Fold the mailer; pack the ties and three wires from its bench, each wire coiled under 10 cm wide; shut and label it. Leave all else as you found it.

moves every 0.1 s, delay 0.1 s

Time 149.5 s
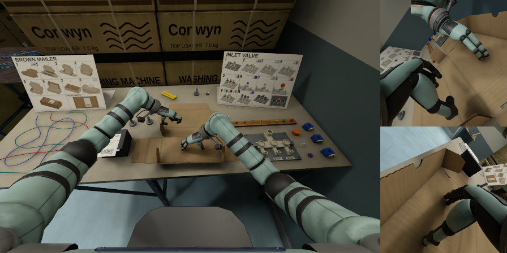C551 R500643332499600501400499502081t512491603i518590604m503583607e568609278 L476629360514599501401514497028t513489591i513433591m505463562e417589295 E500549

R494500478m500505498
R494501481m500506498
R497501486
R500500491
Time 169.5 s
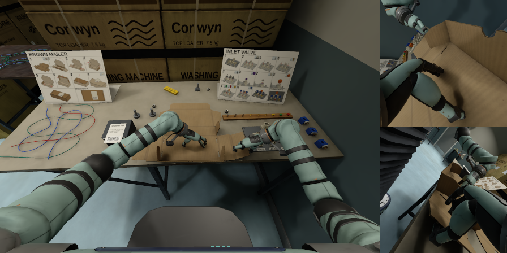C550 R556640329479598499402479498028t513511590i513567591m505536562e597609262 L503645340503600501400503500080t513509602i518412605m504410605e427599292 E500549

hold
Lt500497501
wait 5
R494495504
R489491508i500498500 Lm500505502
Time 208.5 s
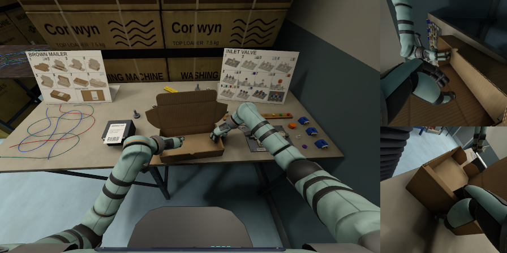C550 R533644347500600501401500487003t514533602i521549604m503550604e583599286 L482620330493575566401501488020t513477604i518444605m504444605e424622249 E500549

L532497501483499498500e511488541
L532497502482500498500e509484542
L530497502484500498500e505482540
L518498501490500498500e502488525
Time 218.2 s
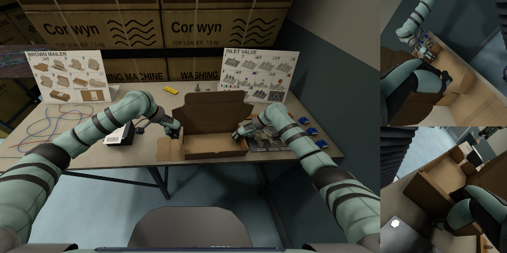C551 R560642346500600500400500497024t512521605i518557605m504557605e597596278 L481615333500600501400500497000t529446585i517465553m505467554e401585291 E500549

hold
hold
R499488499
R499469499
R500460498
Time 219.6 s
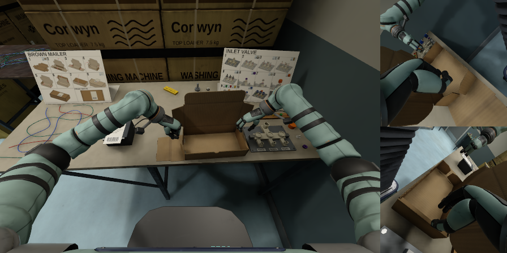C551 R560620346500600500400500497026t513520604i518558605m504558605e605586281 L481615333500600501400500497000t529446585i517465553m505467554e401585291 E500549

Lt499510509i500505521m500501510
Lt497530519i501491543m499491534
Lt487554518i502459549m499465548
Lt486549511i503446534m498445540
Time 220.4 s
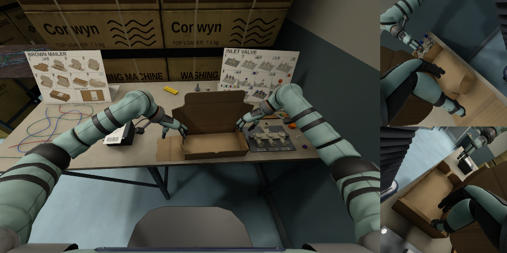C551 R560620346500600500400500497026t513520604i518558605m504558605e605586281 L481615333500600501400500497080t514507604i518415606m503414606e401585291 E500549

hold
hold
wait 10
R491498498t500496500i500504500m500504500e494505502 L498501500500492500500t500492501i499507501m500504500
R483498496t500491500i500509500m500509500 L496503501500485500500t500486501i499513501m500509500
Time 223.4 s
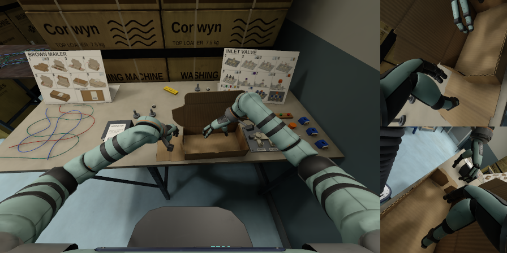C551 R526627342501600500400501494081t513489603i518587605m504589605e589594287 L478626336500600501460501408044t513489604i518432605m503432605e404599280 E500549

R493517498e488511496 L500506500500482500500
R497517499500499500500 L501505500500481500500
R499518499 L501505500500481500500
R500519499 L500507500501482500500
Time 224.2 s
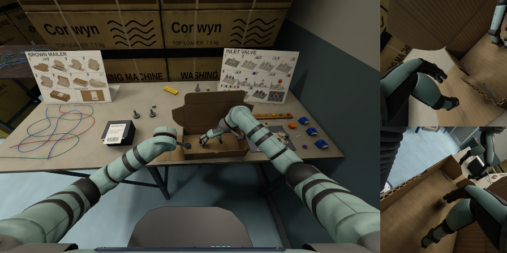C551 R524644342500600501400500491081t513489603i518587605m504589605e582601284 L479636337500600501508501400045t513489604i518432605m503432605e418609276 E500549

R500511498 L509500500
R500510498 L517499502
L520499503
Ri500502499 L521499503
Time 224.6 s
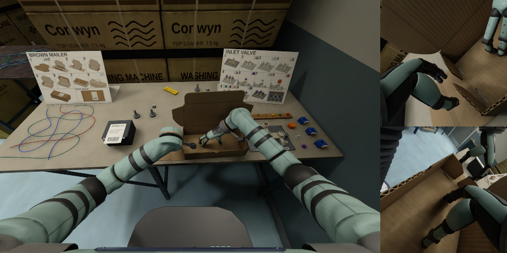C550 R524645343497600501400497491081t512489603i518587605m503589604e581602284 L484636339500600501509501400045t513489604i518432605m503432605e422610278 E500549

R500509499i500503499m500500502 L521499503
L518498502
Rt501502501m500501503 L502495500
Ri500502499 L485489499e488500499
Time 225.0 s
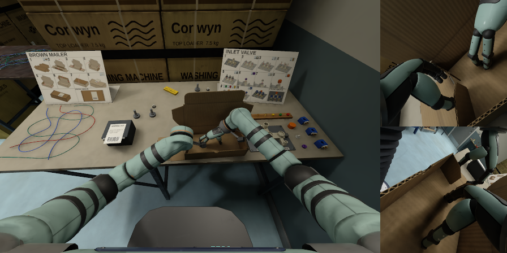C550 R524645343497600501400497491081t512488603i518589604m504590604e581602284 L492636339500600501509501400045t513489604i518432605m503432605e430610280 E500549

Ri500499500 L477477498e486499499
L475467498e490500498
L471467498e489500496
L470474498e487500495
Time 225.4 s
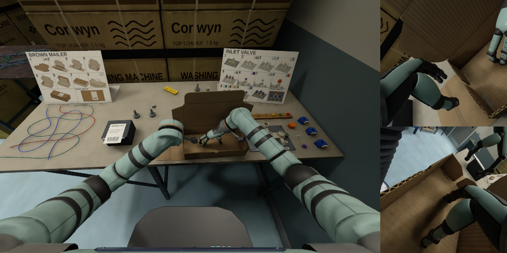C550 R524645343496600502400497491081t513489603i518586605m504590605e581602284 L482625338500600501509501400045t513489604i518432605m503432605e425610279 E500549

L480486499e491500497
Rt501501501i500504499 L492495500
Ri500505498m499501502
Ri500504499
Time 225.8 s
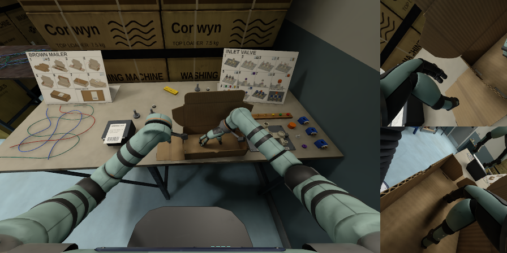C550 R524645343496600502400497491081t513489603i518587605m504589605e581602284 L475620338500600501509501400045t513489604i518432605m503432605e422610278 E500549

Ri500502499
hold
Rt502502501 L498500502
L498500503
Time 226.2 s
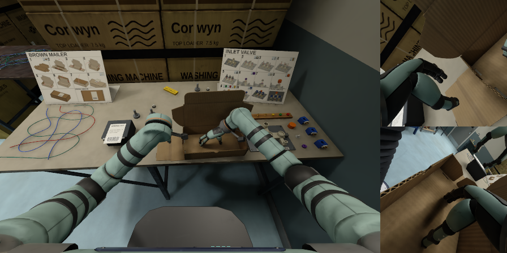C550 R524645343496600502400496491081t512489603i518589604m503590605e581602284 L475620338500600501509501400045t513489604i518432605m503432605e422610278 E500549

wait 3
Li500499500
Lt500504501i499494501m500509496
Lt500512501i498488501m501522485
Lt500516500i496482499m501529470
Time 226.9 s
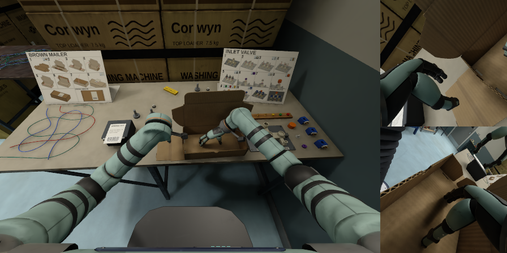C550 R524645343496600502400496491081t513490603i518589604m503590605e581602284 L475620338500600501509501400045t513490605i517430606m503434604e421610278 E500549

Lt500516498i496487498m501522466
Lt500511498i497491498m501510473
hold
Lm501501494
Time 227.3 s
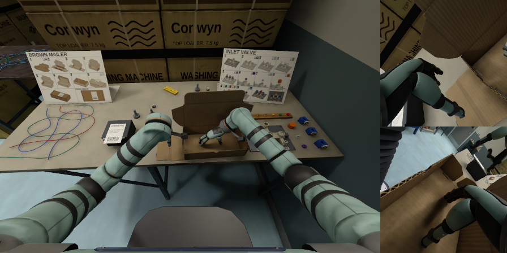C550 R524645343496600502400496491081t513490603i518589604m503590605e581602284 L475620338500600501509501400057t513508604i513413605m505463569e421610278 E500549

hold
Rt501501500
L497500500500503500500t500496501i500505501m500500499
L492500500501510499500t500491500i500510496
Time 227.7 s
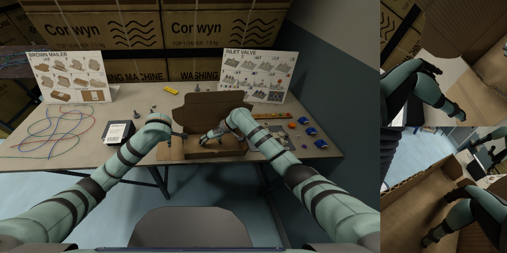C550 R524645343496600502400496491081t513489603i518589604m503590605e581602284 L475620338500600501508501400059t513510603i513413604m506464563e421610278 E500549

L488500499502516498500t500489496i500512492
L486499498502518498500t500487489i500509489
L486499498502518498500t500488487i500508488
L487500499502518498500i500503494
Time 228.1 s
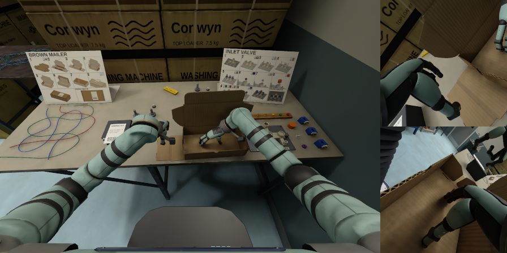C550 R524645343496600502400496491081t513490603i518589604m504589605e581602284 L471620337502600504485504401037t513496598i513428597m505464562e410606276 E500549

L487500499501518498500t500496495i500504496
Rt501500499 L487500499501518498500t500499500i500501500
Rt501499499 L487502499502518498500t500496500i501505498m500500498
Rt501498498 L488504499502518498500t500499500i500501500m499500500
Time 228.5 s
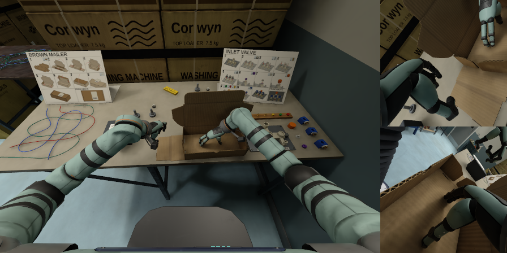C550 R524645343496600501400496491081t513490602i518589604m504589605e581603284 L466621337506600505459507409030t513490592i513432592m505464562e397601273 E500549

Rt502496498 L489505499502518498500t500499499m500500501
Rt501496498 L490507500501518498500m500500501
Rt499499501m499502501 L492509501501518498500i500499500
Rt498502502 L494510501502518498500
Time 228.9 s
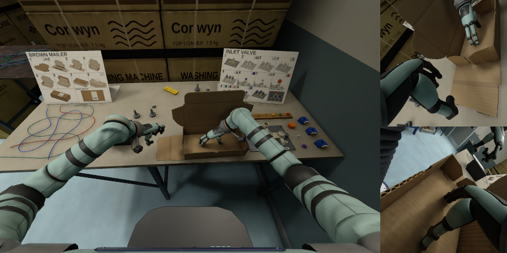C550 R524645343496600501400496491081t514486600i518589604m503589605e581603284 L461623336510599506436511424028t513489591i513433592m505464562e389597269 E500549

L496510501502518498500
Rt499503501 L498511502502519499500
Rt499504502 L499511502502518499500
L499511502502518498500
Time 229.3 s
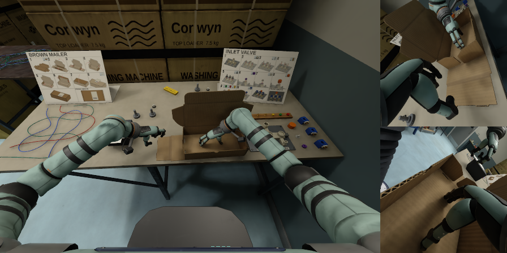C550 R524645343496600501400496491081t513487602i518589604m503590605e581603284 L460628337513599506418515445028t513489591i513433591m505464562e386594269 E500549

Rt500504502 L499512502502518498500
Rt500505501 L499512502502518498500
L499511502502518499500
L499511502502518499500
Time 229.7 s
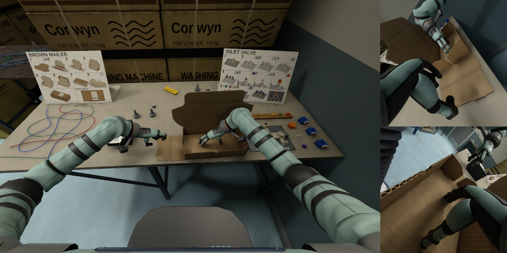C550 R524645343496600501400496491081t513488603i518589604m503590605e581603284 L460634337518598505406519470028t513489591i513433591m505464562e388594271 E500549

Rt500504501 L499516502501516499500
L499527501501511499500
L500528500501506499500
L500515500
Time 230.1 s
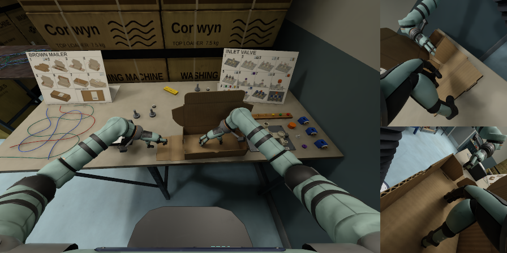C550 R524645343497600501400497491081t513489603i518589604m503590605e581602284 L460643337521598503403521490028t513489591i513433591m505464562e393597274 E500549

L499503501
Rm500501502
hold
hold
hold
Rm499501502
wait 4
Rt500504500
hold
Rt500505500
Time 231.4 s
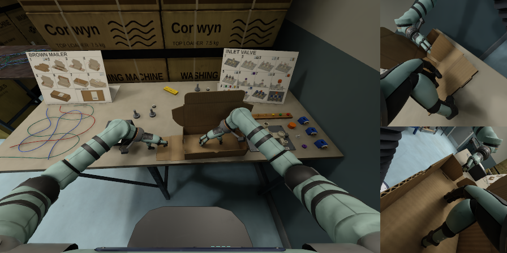C550 R524645343496600501400496491081t513490603i518589604m504590605e581603284 L460645337521598503403521491028t513489591i513433591m505464562e394598274 E500549

hold
Rt500503500
Rm499500501
hold
hold
hold
Rt500502501
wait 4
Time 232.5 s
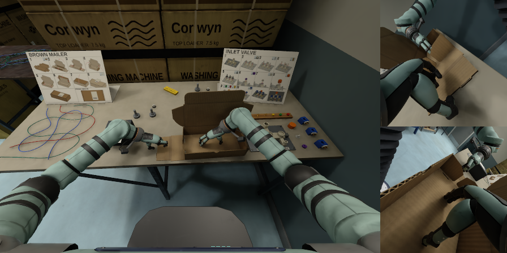C550 R524645343497600501400497491081t513491603i518589604m503589605e581602284 L460645337521598503403521491028t513489591i513433591m505464562e395598274 E500549

hold
L501504501
L503509502
L504507502
L505502501
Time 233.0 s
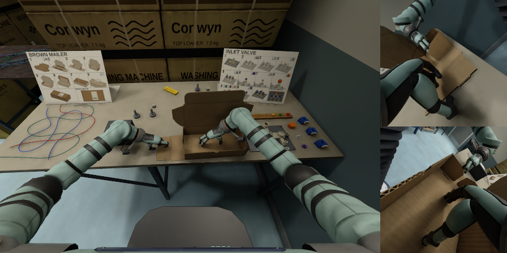C550 R524645343497600502400497491081t513492603i518589604m503589605e581602284 L461647338521598503403521491028t513489591i513433591m505464562e396599274 E500549

Rm500501502 L506502501
Rt501503500 L506502502
L506502501t500501500
L505501501
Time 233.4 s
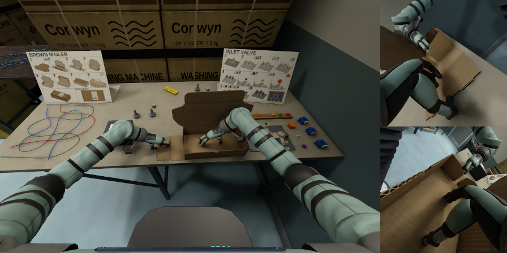C550 R524645343497600502400497491081t513492603i518589604m503590605e581602284 L463647338520598504402520491028t513489591i513433591m505464562e397599275 E500549

L505498501
Rm500502502 L505494501
L505489501t500497499
L506487500
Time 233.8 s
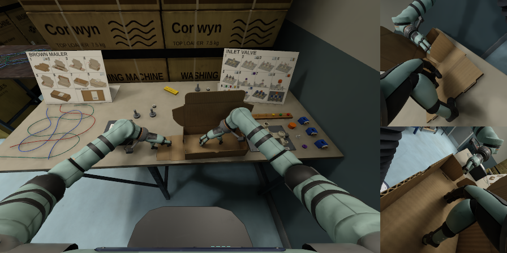C550 R524645343497600502400497491081t513493603i518589604m504589606e582602284 L465646338520598503403520491031t513492592i513433591m505464562e398599275 E500549

Rm499503501 L507487500t499495498
L509488500
Rm499504501 L508492501t500494498
Lt500493497
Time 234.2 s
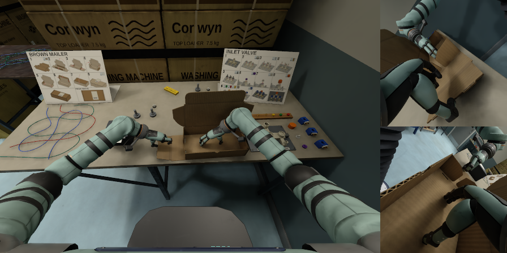C550 R524645343497600502400497491081t513493603i518589604m504588606e582602284 L466641338520598504403520491031t513492592i513433591m505464562e397597277 E500549

Rm499505500
Lt500493497
Rm499506500
Lt499494497
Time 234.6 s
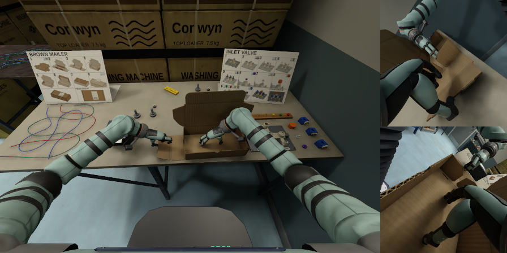C550 R524645343497600502400497491081t513493603i518589604m503588605e582602284 L466640338520598504403520491029t513490591i513433591m505464562e397597277 E500549

Rm499507501 L507501500
Lt499494498
hold
Rt501501500m500508500 L506502500
L499503500
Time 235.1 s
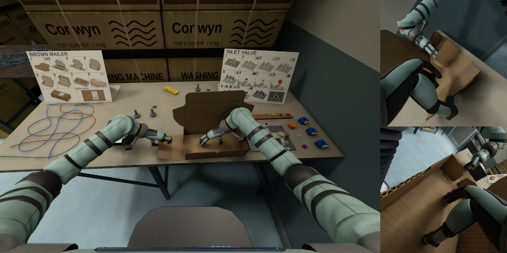C550 R525645343497600502400497491081t513493603i518589604m503588605e583602284 L466640338520598504402520491028t513489590i513433591m505464562e397597277 E500549

L492504500
Rm499508500 L488507499
L487510499t500499499
L491512500t500504501
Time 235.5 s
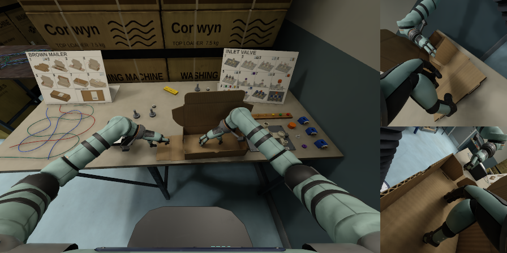C550 R524645343497600501400498491081t513495603i518589604m504590605e581602284 L462642338520598503403521491023t512484589i513433591m505464562e394597275 E500549

L496514500t501505502
L500510501
L501506501
L501502501t500501500
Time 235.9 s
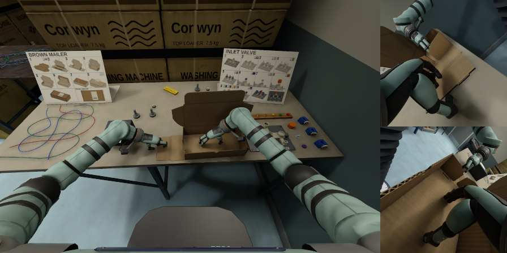C550 R524645343497600502400498491081t513495603i518589604m503590605e581602284 L460647338521598503403521491027t513488590i513433591m505464562e395599274 E500549

hold
Lt500501500
hold
Lt500501500
Rt502499500
Rm500507500 Lt500501500
hold
Lt500502501
hold
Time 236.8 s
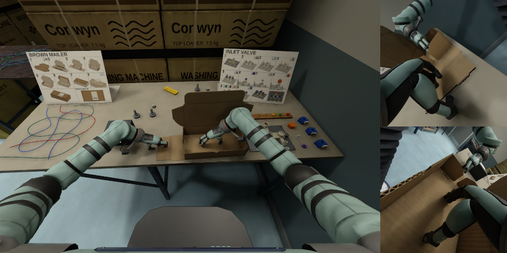C550 R524645343497600502400497491081t513495603i518589604m503590605e581602284 L460647338520598504403520491028t513489591i513433591m505464562e395599274 E500549

hold
hold
Lt499501500
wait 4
L500503501499501503500
Rm500506500 L501504501499501507500
L501505501499500509500t500502500
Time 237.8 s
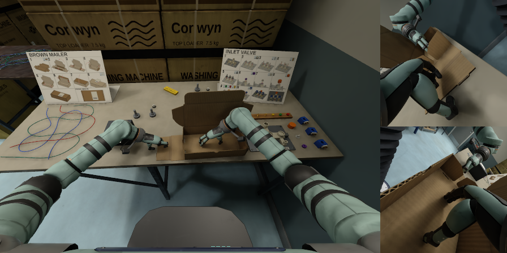C550 R524645343497600502400497491081t513495603i518589604m503590605e581602284 L460648338516599503402517491028t513489591i513433591m505464562e395598275 E500549

L501505501499500508500
L500504501499500505500t500501500
hold
Rt503499500
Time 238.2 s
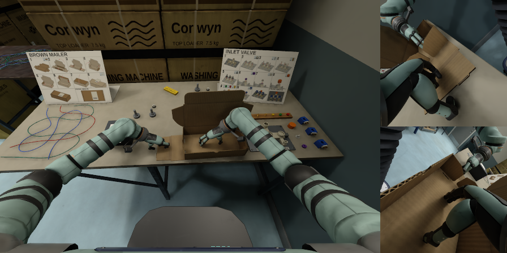C550 R524645343497600502400498491081t513495603i518589604m503590605e581602284 L460648338506600502401506491029t513489591i513433591m505464562e396596278 E500549

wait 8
L501503501
L503503501t499500500
L505503501t500499500
L505503501
L505502501
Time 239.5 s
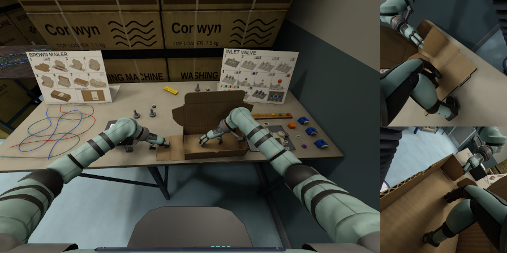C550 R524645343497600502400497491081t513495603i518589604m504590605e581602284 L462648338506600502401506491029t513490591i513433591m505464562e397596278 E500549

L505502501
L505502501
Rm499506500 L504502500
L503502500
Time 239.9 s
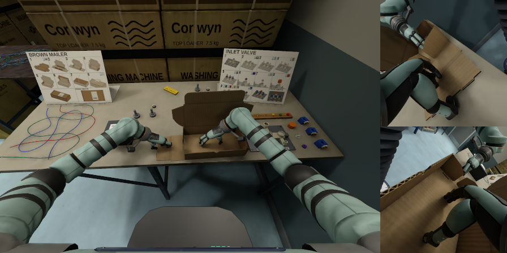C550 R524645343497600502400497491081t514495603i518589604m504590605e581602284 L464648338506600502401506491028t513489591i513433591m505464562e398597279 E500549

Li499499500
Rm499507500 Li500499500
Lt500499499
hold
Lt500498499
hold
Li500501500
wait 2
Rm499508500
hold
L502500500500500499500t501498499
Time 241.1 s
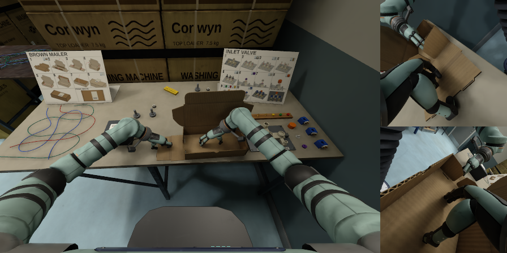C550 R524645343497600502400497491081t514494603i518589604m504589605e582602284 L464648338506600502401506491029t513489590i513432591m505464562e398597279 E500549

L501496500500500497500
L501492500500500495500
Rt502499500 L502488500500500492500
L503486500501500490500
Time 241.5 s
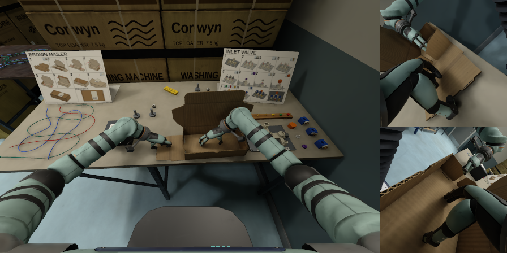C550 R524645343497600501400497491081t514494603i518589604m504589605e582602284 L464646338511599502401511491028t513489590i513433591m505464562e397597278 E500549

L504485500501500489500
L506486500501500489500
Rt501500500 L507487500500500490500
Rm498509499 L509487500500500491500
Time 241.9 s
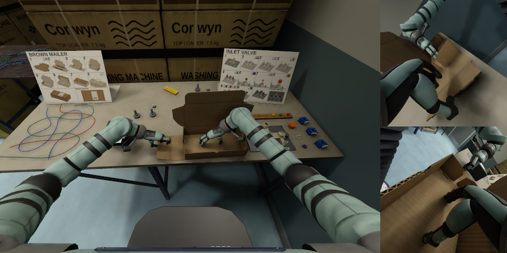C550 R524645343497600502400497491081t514494602i518589604m504589605e582602284 L465640338526596504404527491028t513489591i513433591m505464562e396598275 E500549

L509489501501500492500
L508493500500500494500
hold
hold
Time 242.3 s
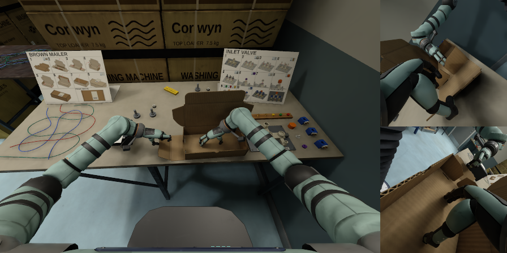C550 R524645343497600502400497491081t513494602i518589604m503590605e582602284 L467636338535594504407535492028t513489590i513433591m505464562e396599274 E500549

Lt500498500
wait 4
Rm499508500
hold
hold
L504501501
L507497501500501499500
L510492501500501498500
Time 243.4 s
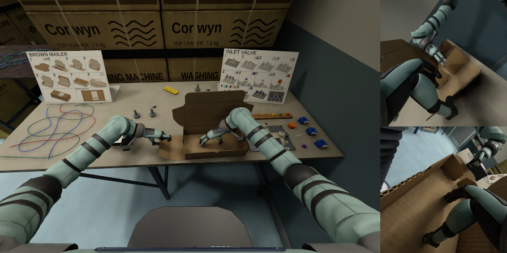C550 R524645343497600502400497491081t513494602i518589604m503590605e582602284 L467636338535594504407535491028t513489591i513433591m505464562e396599274 E500549

L513491501500500497500t500498499
L515492502500500497500t500497499i500501500
Rm499507500 L514494502i500502500
L514496502t501495500i501505499m500500498
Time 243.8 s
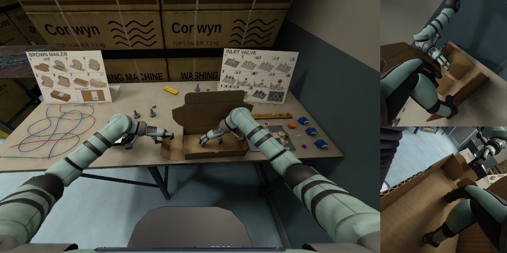C550 R524645343497600502400498491081t513495602i518589604m503591605e582602284 L472632339538593504408538492026t513487590i513433591m505464562e397599276 E500549

L513497502500500500500t501492499i501508498m500500497
L512498501500500501500t501492499i501508498
Rm499506500 L511500501500500503500t501500501i500501501m500500502
L508502502500500504500t500503501i500501501m500500502
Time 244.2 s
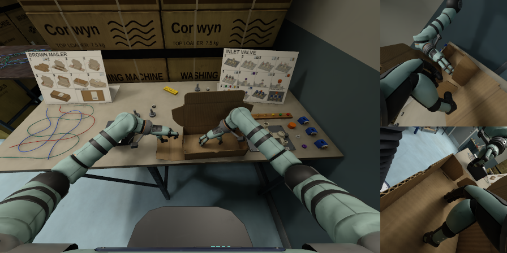C550 R524645343497600501400498491081t514495602i518589604m503591605e581602284 L477631339537593504408537492015t513480589i514440590m505464560e399599278 E500549

L504505501499500506500i500498502m500500502
Rm499505500 L499507500499500508500t500501500i500501500
L495507500499500509500t500496499i500504499m500500499
L493505501499499509500t500499500i500501500m500500501
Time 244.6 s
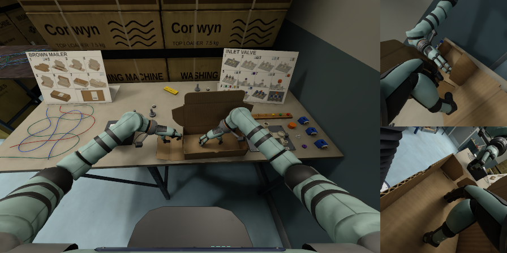C550 R524645343497600501400498491081t514495602i518589604m503591605e581602284 L479633339529596504405529492018t514483590i514440591m505464562e401597281 E500549

L495503500t501495499i501504499m500500499
Rm499505501 Lt501500501i500499501m500500501
Rm499504501 Lt500500501
L500499501
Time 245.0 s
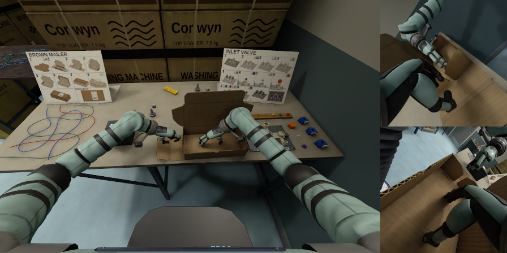C550 R524645343497600501400497491081t514495602i518589604m504591605e581602284 L477635339521598503403521491014t514480590i514442591m505464562e400596282 E500549

hold
hold
Rt501499500
hold
hold
Rm499503500
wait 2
Rm499503501
hold
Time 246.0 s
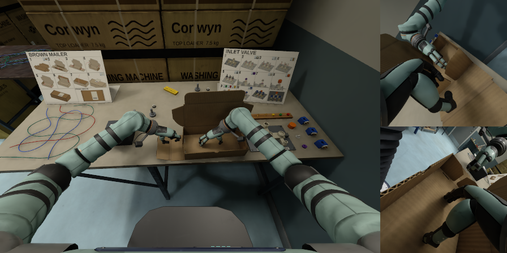C550 R524645343498600501400498491081t514494602i518589604m503590605e581602284 L477635339521598503403521491015t514480591i514442591m505464562e400596282 E500549

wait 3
Rt500500501
Rm499503502
hold
hold
Rt500500499
Rm499503501
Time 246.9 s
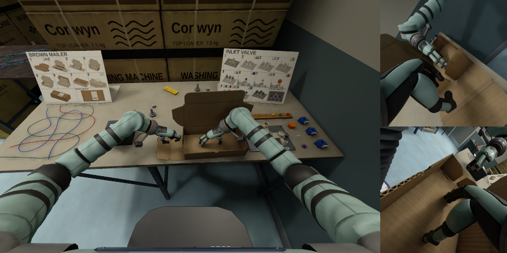C550 R524644343497600501400497491081t513495603i518589604m503590606e581602284 L477635339521598503403521491015t514480591i514442591m505464562e400596282 E500549

hold
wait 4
Rm499502500
hold
hold
